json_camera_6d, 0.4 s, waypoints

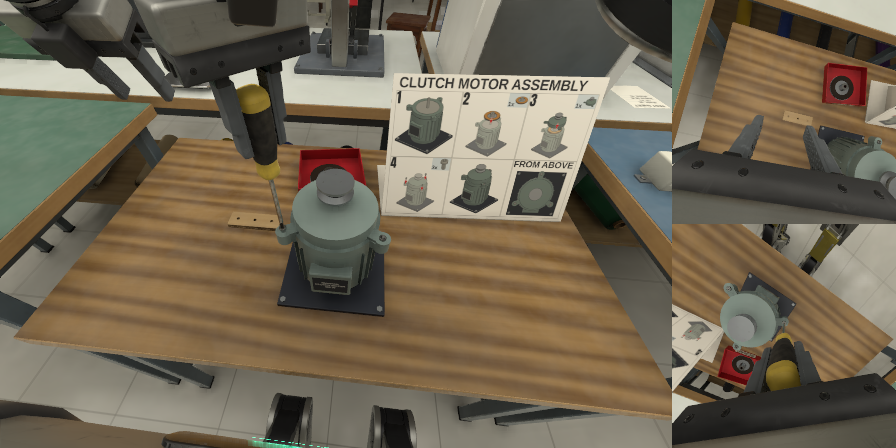R -79 -91 281, 0 63 77, -77 49 -40, 29. L -272 -190 375, 3 26 96, 100 6 -5, 56. Base. Head 6 51. Camera 490, 0 -63 -78
{"right": {"position": [-0.079, -0.091, 0.281], "rotation": [0.635, 0.600, -0.486, -0.772, 0.491, -0.404], "gripper": 0.029}, "left": {"position": [-0.272, -0.190, 0.375], "rotation": [0.073, -0.963, 0.260, 0.997, 0.063, -0.046], "gripper": 0.056}, "base": [0.000, 0.000, 0.000], "head": [0.107, 0.888]}

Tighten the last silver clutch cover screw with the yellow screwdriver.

{"right": {"position": [-0.078, -0.089, 0.283], "rotation": [0.045, 0.776, -0.629, -0.999, 0.032, -0.032], "gripper": 0.000}, "left": {"position": [-0.272, -0.190, 0.376], "rotation": [0.073, -0.963, 0.261, 0.997, 0.063, -0.046], "gripper": 0.056}, "base": [0.000, 0.000, 0.000], "head": [0.108, 0.888]}
